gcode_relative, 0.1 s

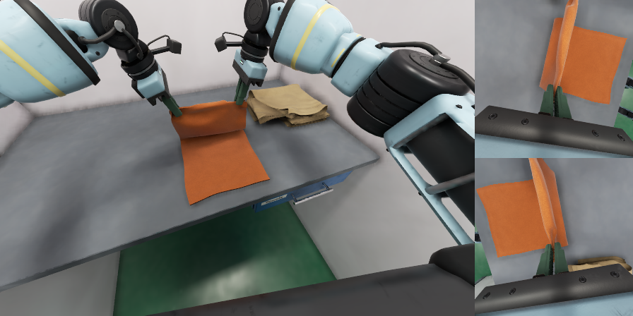R 682 -81 986, 5 26 -96, 97 22 11, 5. L 642 106 987, 17 -28 -95, -97 -21 -11, 5. Base. Head -8 48. Camera 215 -11 1234, 66 -9 -74, -14 -99 0

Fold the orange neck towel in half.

T1 G91 G1 X0.0 Y0.0 Z0.0 A0.0 B0.0 C0.0 S0.0
T2 G91 G1 X0.0 Y0.0 Z0.0 A0.0 B0.0 C0.0 S0.0
